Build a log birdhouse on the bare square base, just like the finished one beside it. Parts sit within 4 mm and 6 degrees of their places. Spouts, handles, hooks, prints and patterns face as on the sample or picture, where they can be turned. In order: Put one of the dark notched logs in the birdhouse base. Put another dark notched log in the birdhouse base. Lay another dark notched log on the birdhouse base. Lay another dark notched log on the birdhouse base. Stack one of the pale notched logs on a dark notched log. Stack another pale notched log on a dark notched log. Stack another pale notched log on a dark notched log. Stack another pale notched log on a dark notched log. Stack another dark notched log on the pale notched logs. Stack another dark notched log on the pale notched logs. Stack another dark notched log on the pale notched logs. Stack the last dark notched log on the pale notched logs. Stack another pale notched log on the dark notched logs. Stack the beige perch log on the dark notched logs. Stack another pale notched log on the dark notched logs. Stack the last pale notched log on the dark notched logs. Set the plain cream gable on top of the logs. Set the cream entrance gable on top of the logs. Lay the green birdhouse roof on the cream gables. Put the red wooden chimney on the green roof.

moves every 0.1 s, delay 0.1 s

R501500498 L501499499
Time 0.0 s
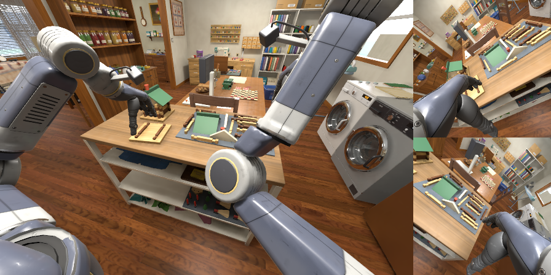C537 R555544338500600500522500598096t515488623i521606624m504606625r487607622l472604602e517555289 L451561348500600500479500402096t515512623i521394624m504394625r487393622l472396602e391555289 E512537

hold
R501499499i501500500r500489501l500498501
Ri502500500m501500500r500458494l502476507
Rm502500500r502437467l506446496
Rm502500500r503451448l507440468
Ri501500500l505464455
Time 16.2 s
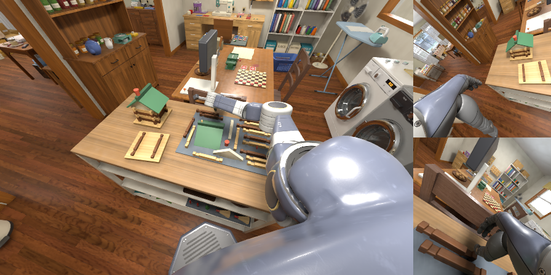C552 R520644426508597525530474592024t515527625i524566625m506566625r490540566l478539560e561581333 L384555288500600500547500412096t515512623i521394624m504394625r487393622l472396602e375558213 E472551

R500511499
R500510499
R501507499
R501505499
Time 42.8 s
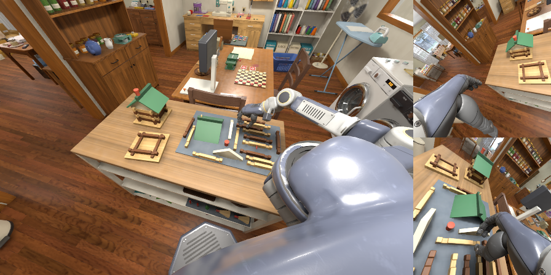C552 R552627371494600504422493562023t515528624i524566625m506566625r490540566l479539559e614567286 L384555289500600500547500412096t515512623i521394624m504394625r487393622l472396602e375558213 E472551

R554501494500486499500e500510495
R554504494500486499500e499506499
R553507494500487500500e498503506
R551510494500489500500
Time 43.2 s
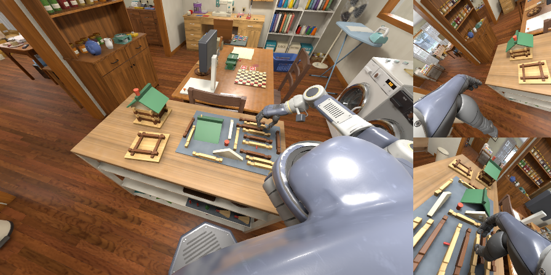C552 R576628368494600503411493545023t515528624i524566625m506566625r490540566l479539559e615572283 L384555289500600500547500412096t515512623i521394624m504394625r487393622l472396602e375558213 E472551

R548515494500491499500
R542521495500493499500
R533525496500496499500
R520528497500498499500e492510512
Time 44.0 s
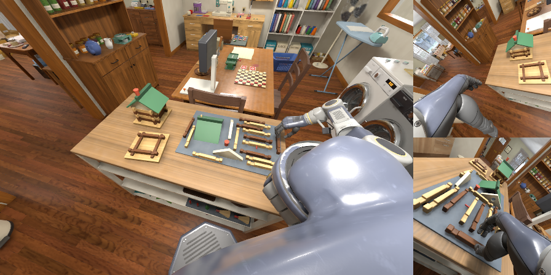C552 R606646365493600502404493528023t515528624i524566625m506566625r490540566l479539559e610579292 L384555289500600500547500412096t515512623i521394624m504394625r487393622l472396602e375558213 E472551

R500500499
hold
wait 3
R499499498
hold
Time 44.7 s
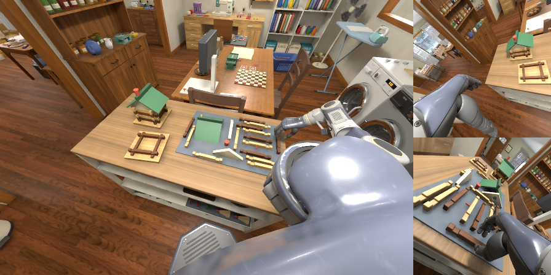C552 R606647365493600502404493528023t515528624i524566625m506566625r490540566l479539559e609579292 L384555289500600500547500412096t515512623i521394624m504394625r487393622l472396602e375558213 E472551

hold
hold
R499502499
R498506499
R498509498
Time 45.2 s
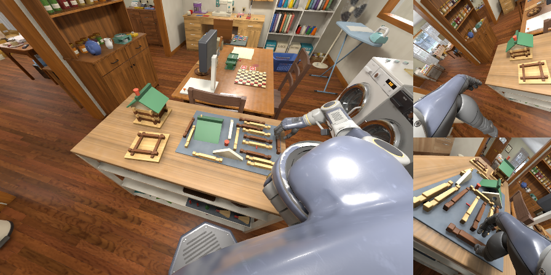C552 R606647365493600502404493528023t515528624i524566625m506566625r490540566l479539559e609580292 L384555289500600500547500412096t515512623i521394624m504394625r487393622l472396602e375558213 E472551

R499511498
R500510499
R500508500
R500506499
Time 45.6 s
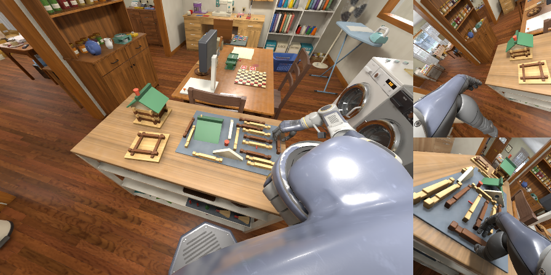C552 R605652365493600502404493528023t515528624i524566625m506566625r490540566l479539559e608582292 L384555289500600500547500412096t515512623i521394624m504394625r487393622l472396602e375558213 E472551

R500503499
hold
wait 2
Rt500505500i500495500m500495500
hold
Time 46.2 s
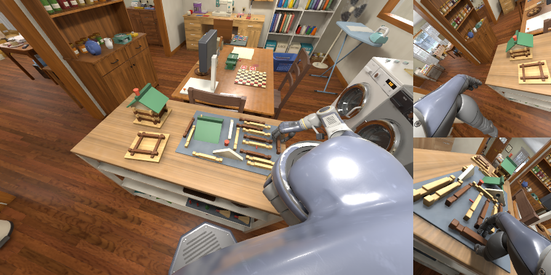C552 R605654365493600502404493528023t515528624i524566625m506566625r490540566l479539559e608583293 L384555289500600500547500412096t515512623i521394624m504394625r487393622l472396602e375558213 E472551

Rt500505500i500495500m500494500
Rt500505500i500495500m500494500
Rt500501500i500499500m500499500
R500500498t501507498i499498499m500497498
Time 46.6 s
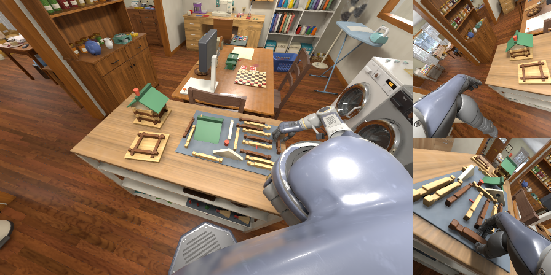C552 R605654365493600502404493528013t515532625i524560626m507560626r490540566l479539559e608583293 L384555289500600500547500412096t515512623i521394624m504394625r487393622l472396602e375558213 E472551

Rt501513496i499495498m499495497r500500497l501501498
Rt502517494i499493497m499492496
R500496499r500500497l501500497
R499489499i499492498m500491497r500500497l500500497
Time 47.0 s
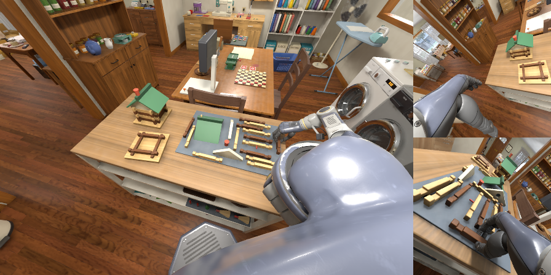C552 R605654365493600502404493528011t515534624i524560625m506560625r490540563l479540558e608583293 L384555289500600500547500412096t515512623i521394624m504394625r487393622l472396602e375558213 E472551

R498478499r500500497
R497467499r500500497l500500498e508484493
R492461499i498492497r500500497l500501498e509480491
R484461498e509482489
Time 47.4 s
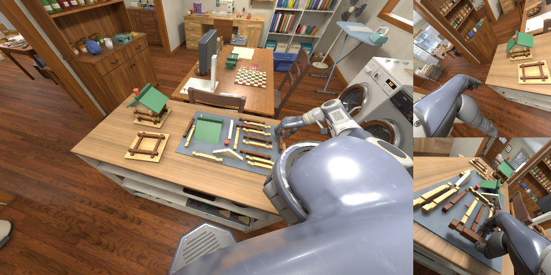C552 R605645365494600502404493528011t515534624i524560626m507560626r490540560l479539555e610579290 L384555289500600500547500412096t515512623i521394624m504394625r487393622l472396602e375558213 E472551

R474464497500499501500t501516495m499492496r500501498l500501498e508484490
R466468497
R459473498500499500500
R453478497r499501499l500501499
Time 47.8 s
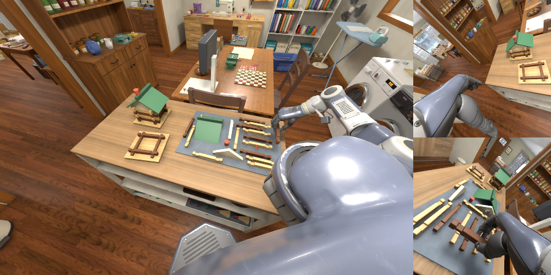C552 R592628364493600502404493527011t515533624i523560625m506559625r491541557l478541552e614572285 L384555289500600500547500412096t515512623i521394624m504394625r487393622l472396602e375558213 E472551

R449484497500499500500e501494499
R446489497e500493503
R445492496500498501500r500501499e498494509
R445495496e496497513
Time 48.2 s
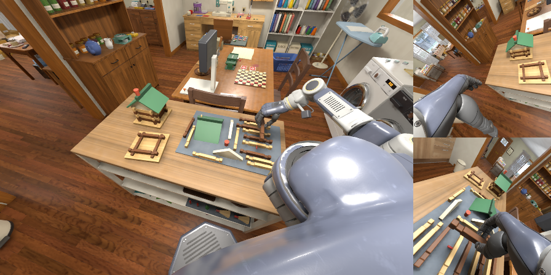C552 R569622364494600501403494525011t515533624i523560625m506559625r490542557l478542551e614569285 L384555289500600500547500412096t515512623i521394624m504394625r487393622l472396602e375558213 E472551

R445497497500499500500e495498515
R444498497500499500500e493496520
R444499497e490497524
R445499497501498500500e488496526
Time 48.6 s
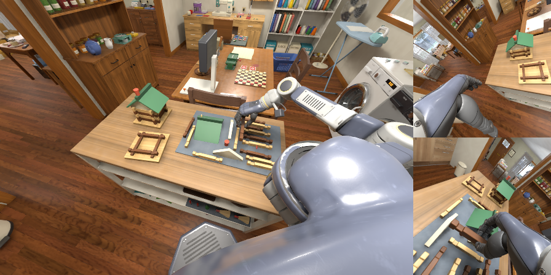C552 R547621363494600501403494523011t515533624i523560625m506559625r490542556l478542551e612567292 L384555289500600500547500412096t515512623i521394624m504394625r487393622l472396602e375558213 E472551

R445499496e485494529
R445499496500499500500e482494531
R445499497500499501500e478494533
R445499497e474492534
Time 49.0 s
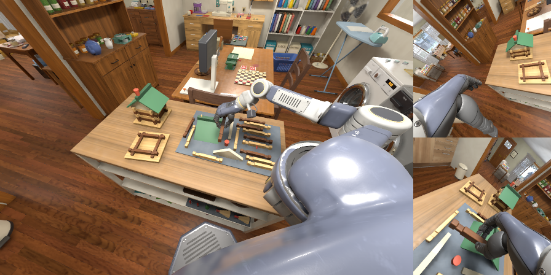C552 R520621362494600501402494521011t515533624i523560625m506559625r490542556l478542551e606564305 L384555289500600500547500412096t515512623i521394624m504394625r487393622l472396602e375558213 E472551

R445499497501499500500
R445499497501498500500
R445499497e463494532
R445499496500499500500e459492530
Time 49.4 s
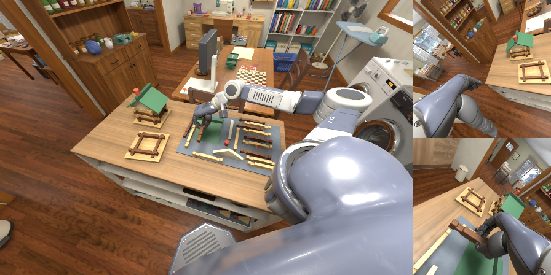C552 R495621361494600501402494519011t515533624i523560625m506559625r490542556l478542551e593561319 L384555288500600500547500412096t515512623i521394624m504394625r487393622l472396602e375558213 E472551

R446499496500499500500e455494528
R445500497e455497524
R445501497501499501500e451500521
R446504496501498500500e450500517
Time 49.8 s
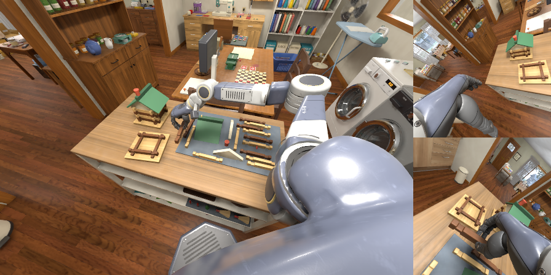C552 R470621361495600500402495518011t515533624i523560625m506559625r490542556l478542551e574559332 L384556288500600500547500412096t515512623i521394624m504394625r487393622l472396602e375558213 E472551

R447507497e449504514
R449510497500499501500e449509509
R455517497e453513505
R462523498
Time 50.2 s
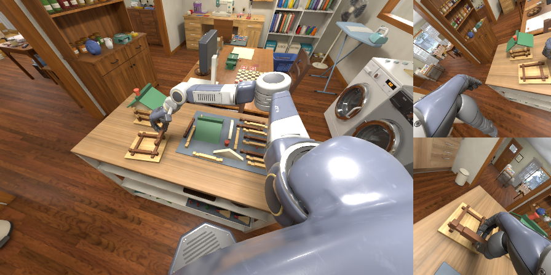C552 R447626360495600500401495515011t515533624i523560625m506559625r490542556l478542551e552560338 L384556288500600500547500412096t515512623i521394624m504394625r487393622l472396602e376558213 E472551

R473527498
R485529499
R495526499
R500517500
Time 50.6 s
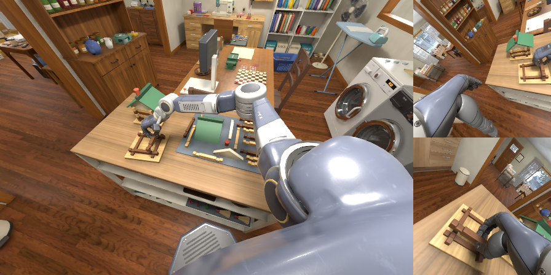C552 R436637359494600500401494515011t515533624i523560625m506559625r490542556l478542551e539568338 L385555288500600500547500412096t515512623i521394624m504394625r487393622l472396602e376558213 E472551

R501509500
hold
hold
hold
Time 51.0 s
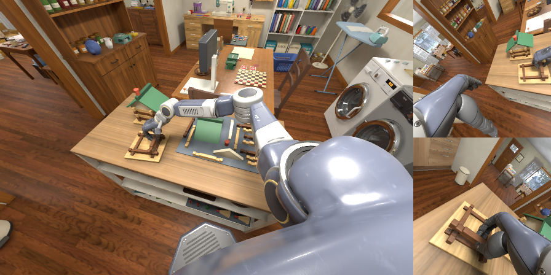C552 R436641359494600501401494515011t515533624i523560625m506559625r490542556l478542551e537572337 L384555288500600500547500412096t515512623i521394624m504394625r487393622l472396602e376558213 E472551

hold
R502499499t500516495i499493498r500501500
R503499500e499498500
hold
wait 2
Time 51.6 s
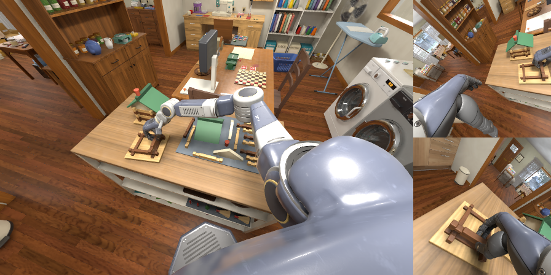C552 R436642360494600501401494515011t514533624i524559625m506559625r490543556l478542551e538571337 L384556288500600500547500412096t515512623i521394624m504394625r487393622l472396602e376558213 E472551

hold
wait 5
R501502499499499500500
R501505499
R501509499499500500500
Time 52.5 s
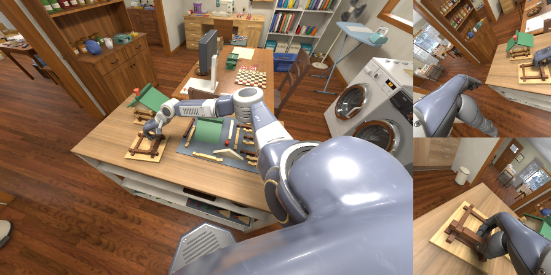C552 R436642360494600500401494515011t514533624i524559625m506559625r490543556l478542551e537572337 L384556288500600500547500412096t515512623i521394624m504394625r487393622l472396602e376558213 E472551

R501510499
R501509499
R501507500
R501506500
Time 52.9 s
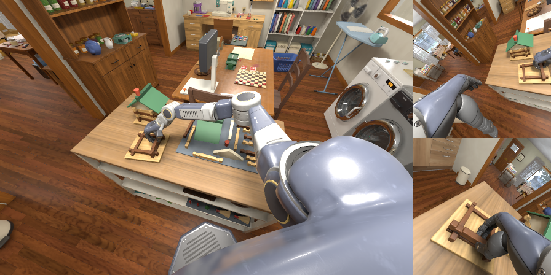C552 R436646359494600499401494515011t514533624i524559625m506559625r490543556l478542551e537575336 L384556288500600500547500412096t515512623i521394624m504394625r487393622l472396602e376558213 E472551

R501504499
hold
hold
hold
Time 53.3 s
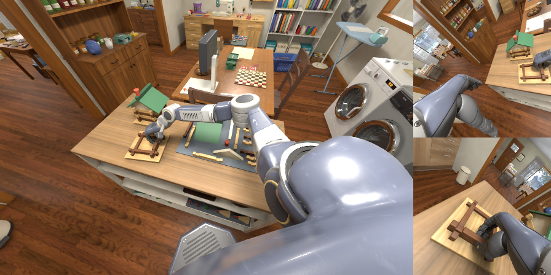C552 R436649360494600499401494515011t514533624i524559625m506559625r490543556l478542551e536577336 L384556288500600500547500412096t515512623i521394624m504394625r487393622l472396602e376558213 E472551

Rt501508498i500496499m500496499
Rt500501500i500499500m500499500
Rt500499500i500502500m500501500
Rt500498500i500503500m500503500
Rt500497500i500504500m500504500
Rt500496500i500504500m500505500r500499502l500499501
Rr500500504l500500503
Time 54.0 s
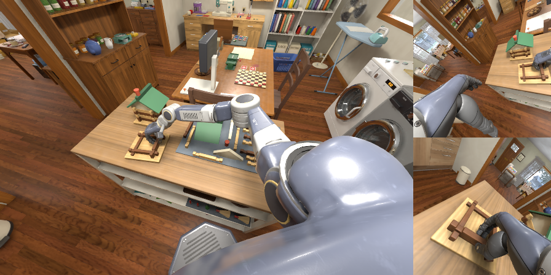C552 R436648360494600499401494515017t514530625i524563626m507563626r490543556l478542551e536576336 L384556288500600500547500412096t515512623i521394624m504394625r487393622l472396602e376558213 E472551

Rr500499504l500499504
Rt501500500r500499503l501497504
Rr500497504l501498504
R501496499r500498504l501499504
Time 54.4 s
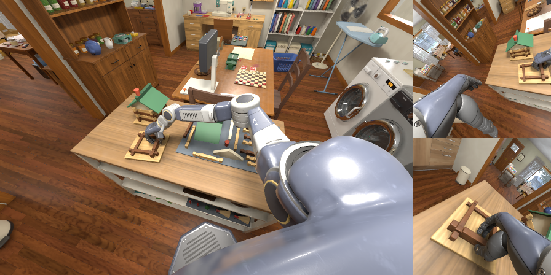C552 R436648360494600499401494515023t514527625i524565626m507566626r490542561l478540555e536576336 L384556288500600500547500412096t515512623i521394624m504394625r487393622l472396602e376558213 E472551

R501491499
R504481500r500500502e504488503
R508471500500501501500r500500502e509481505
R515468500500503500500e518477504
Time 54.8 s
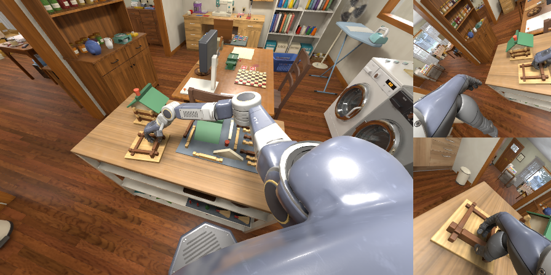C552 R436646359494600499401494515023t515528625i524565626m507566626r490540564l479539559e537574337 L384556288500600500547500412096t515512623i521394624m504394625r487393622l472396602e376558213 E472551

R524470501500505500500e525476503
R534475502501509500500e531471502
R543481502502513500500e537466498
R547487502502515499500e535467495
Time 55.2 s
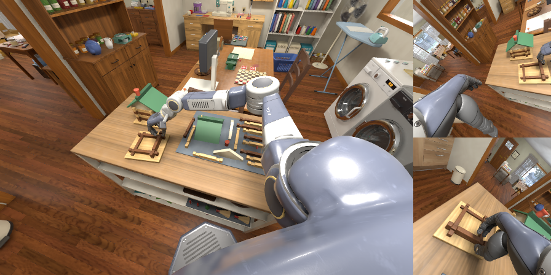C552 R446631360494600501403494523023t515528625i524565626m507566626r490540566l479539559e548561338 L384555288500600500547500412096t515512623i521394624m504394625r487393622l472396602e376558213 E472551

R548491502501517499500e532468492
R547495502501518499500e529472490
R547499502502518499500
R547499502502517499500
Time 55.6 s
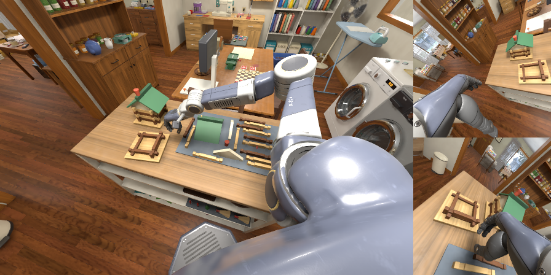C552 R464628361495600505410494543023t515528625i524565626m507566626r490540566l479539559e563547335 L384555288500600500547500412096t515512623i521394624m504394625r487393622l472396602e375558213 E472551

R547500502501517499500
R547499503501518499500e531503486
R547500502501518498500e529502485
R547500502502518498500e529502483
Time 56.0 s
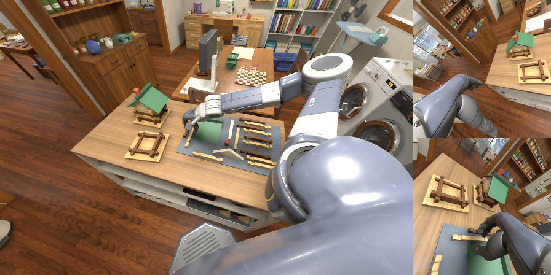C552 R485627363498600508424493565023t515528625i524565626m507566626r490540566l479539559e579545328 L384555288500600500547500412096t515512623i521394624m504394625r487393622l472396602e375558213 E472551

R546500502502517498500e525502483
R546500503501517498500e524500482
R547500503501518498500e523500481
R547500502501517498500e522499480
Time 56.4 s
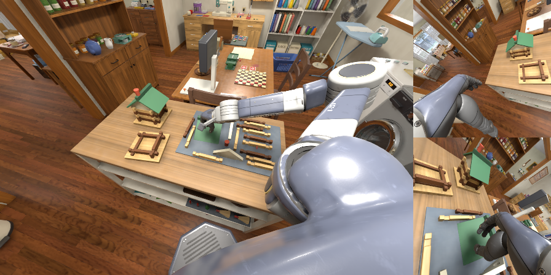C552 R508627364504599510447493585023t515528625i524565626m507566626r490540566l479539559e591546320 L384555288500600500547500412096t515512623i521394624m504394625r487393622l472396602e375558213 E472551

R547499502501517498500e519498480
R547500503501518497500e516497482
R547500503500518497500e515497482
R546500503500517498500e512497483
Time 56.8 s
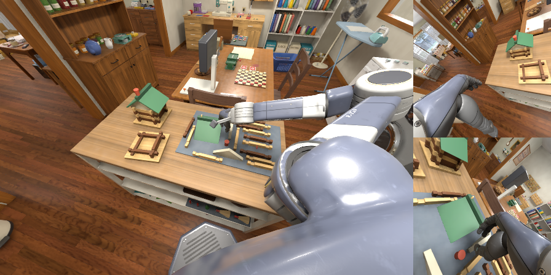C552 R529627365509599510472493596023t515528625i524565626m507566626r490540566l479539559e600546311 L384555288500600500547500412096t515512623i521394624m504394625r487393622l472396602e375558213 E472551

R546501503500517498500
R547503503500517497500
R547504503500518497500e510501486
R546507503500517498500e506502489
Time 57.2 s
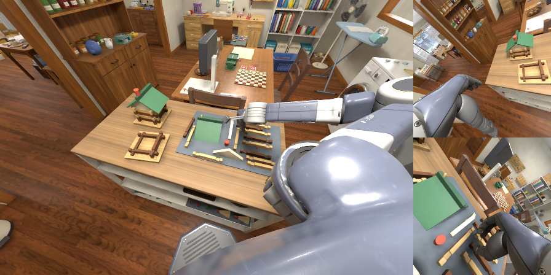C552 R550628367515599507498494600023t515528625i524565626m507566626r490540566l479539559e606545302 L384555289500600500547500412096t515512623i521394624m504394625r487393622l472396602e375558213 E472551

R545511503500516498500e507505490
R542517502500513498500e506510492
R537522502500510498500e506513494
R528526501500506499500
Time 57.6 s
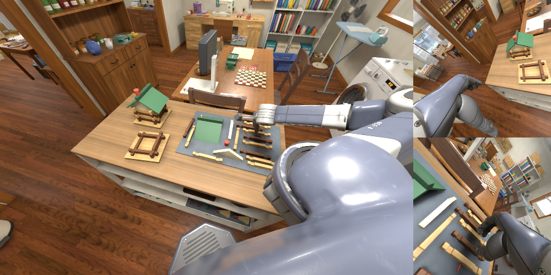C552 R570634368519598502521493597023t515528625i524565626m507566626r490540566l479539559e609547297 L384556289500600500547500412096t515512623i521394624m504394625r487393622l472396602e375558213 E472551

R517527500500503499500
R507523500
R502515500
R500508499
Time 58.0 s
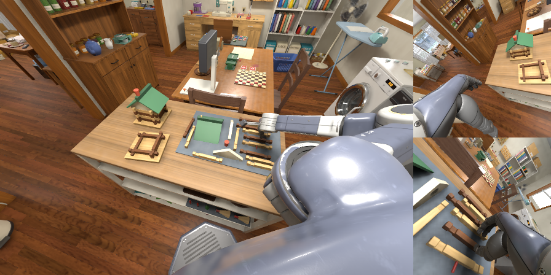C552 R578645369520598501527494596023t515528625i524565626m507566626r490540566l479539559e611556296 L384556289500600500547500412096t515512623i521394624m504394625r487393622l472396602e375558213 E472551

hold
hold
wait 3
R499500499
hold
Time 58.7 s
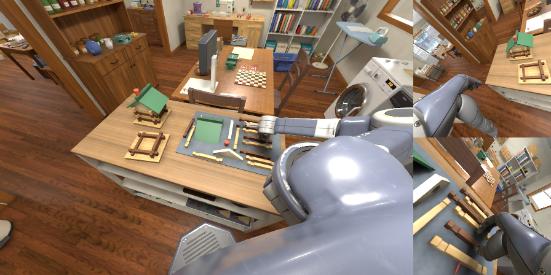C552 R578647369520598501527493596023t515528625i524565626m507566626r490540566l479539559e611558296 L384556289500600500547500412096t515512623i521394624m504394625r487393622l472396602e375558213 E472551

hold
hold
R499502498
R498505498e498502504
R499509499
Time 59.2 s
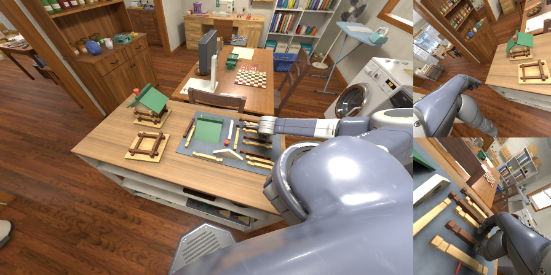C552 R578648369520598501527493596023t515528625i524565626m507566626r490540566l479539559e611559296 L384556289500600500547500412096t515512623i521394624m504394625r487393622l472396602e375558213 E472551

R499511499501501500500
R500511499
R501508499500500500500
R500505499
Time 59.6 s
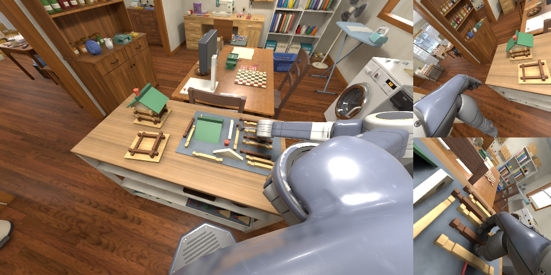C552 R577652368520598501528493596023t515528625i524565626m507566626r490540566l479539559e610562297 L384555289500600500547500412096t515512623i521394624m504394625r487393622l472396602e375558213 E472551

R500503499
hold
hold
hold
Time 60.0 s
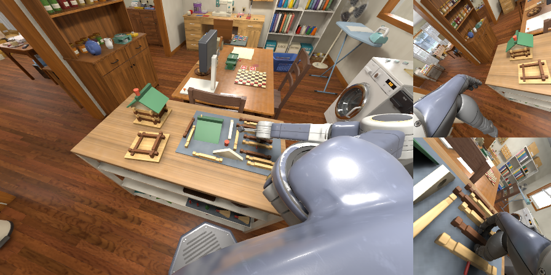C552 R577654368520598501528493596023t515528625i524565626m507566626r490540566l479539559e610563298 L384555289500600500547500412096t515512623i521394624m504394625r487393622l472396602e375558213 E472551

Rt500506500i500494500m500494500
hold
Rt500506500i500494500m500494500
Rt500501499i500498499m500493499
Rt500505499i499497499m500497499
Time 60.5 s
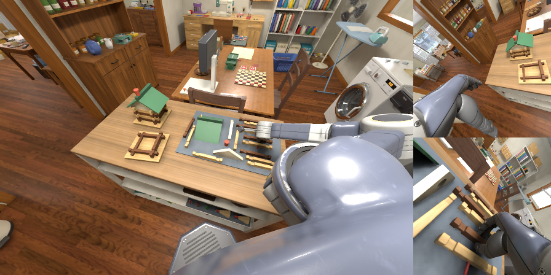C552 R577654368520598501528493596014t515532625i524560626m507561626r490540566l479539559e610563298 L384555289500600500547500412096t515512623i521394624m504394625r487393622l472396602e375558213 E472551

Rt501511497i499495499m499496498r500501498l500501499
Rt502518495i499493498m499495497r500500497l501500497
Rt502518494i499492497m499493496r500500497l501500497
R500496499t502518494i498491497m500491496r500500497l501500497
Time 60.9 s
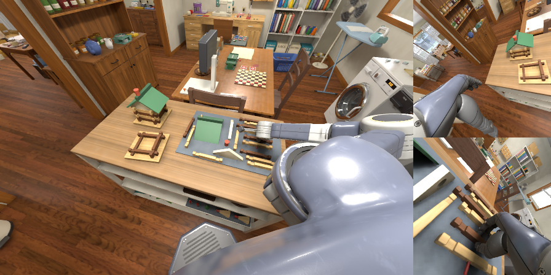C552 R577654368520598501528493596011t515533625i524559626m506560626r490540564l479539557e610563298 L384555289500600500547500412096t515512623i521394624m504394625r487393622l472396602e375558213 E472551

R500490499r500500497
R498480499r500500497l500500498e501485500
R495471497r500500497l500500498e500477500
R485469495500498500500e498479502
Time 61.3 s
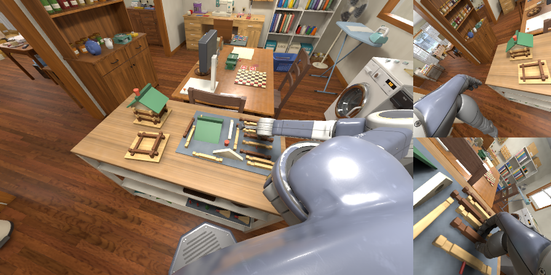C552 R577648368520598501528493596011t515534625i524559626m507560626r491540560l479539555e610560297 L384556289500600500547500412096t515512623i521394624m504394625r487393622l472396602e375558213 E472551

R472473492500496500500r500501497l500501498e495485507
R461479488500492500500e492490512
R453486486500488500500e489496517
R448493485500485500500t501517494r499501499l500501499e487501521
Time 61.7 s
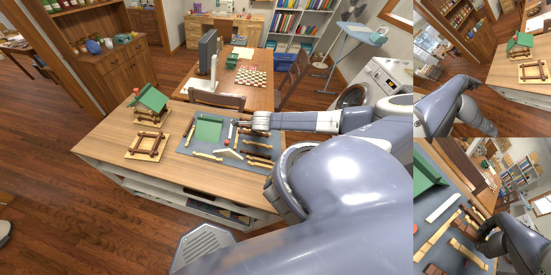C552 R563637365520598503519493598011t515534625i524559626m507559626r491541557l479540552e609552299 L384555289500600500547500412096t515512623i521394624m504394625r487393622l472396602e375558213 E472551

R447497484500483500500e485503523
R448499484500482500500e483504524
R448500484499482500500r500502499l500501499
R447500485499482501500
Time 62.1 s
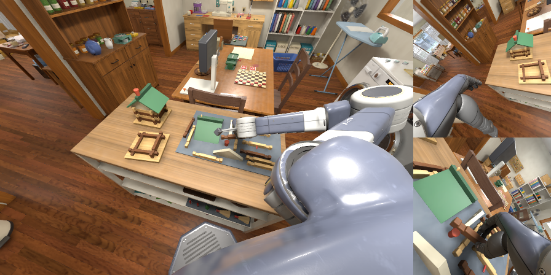C552 R540636359519598508493493600011t515534625i524559626m507560626r490542557l478541551e603553309 L384555289500600500547500412096t515512623i521394624m504394625r487393622l472396602e375558213 E472551

R447499486500482501500e475507526
R447499487500482500500e470504528
R447499489500482500500e466504527
R446499491500482500500
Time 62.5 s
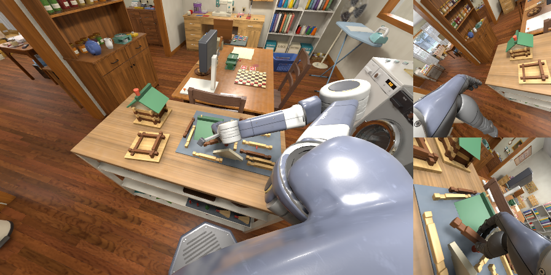C552 R516636353516598512466494594011t515534625i524559626m507560626r490543556l478542551e591556321 L384555289500600500547500412096t515512623i521394624m504394625r487393622l472396602e375558213 E472551

R446499493500482500500
R446500495500482501500e465505520
R446500497500482501500e463500517 Le500500500
R447499499500482500500e461498515
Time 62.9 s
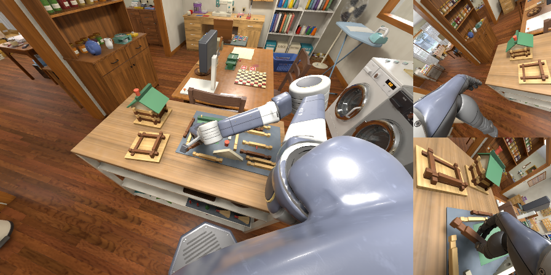C552 R491637351512598516441494581011t515534625i524559626m507560626r490543556l478542551e576559331 L384556288500600500547500412096t515512623i521394624m504394625r487393622l472396602e375558213 E472551

R447499500500482500500e461500512
R446498502500482501500e464500510
R447499504500482501500e462497507
R448500506500482501500e460497505
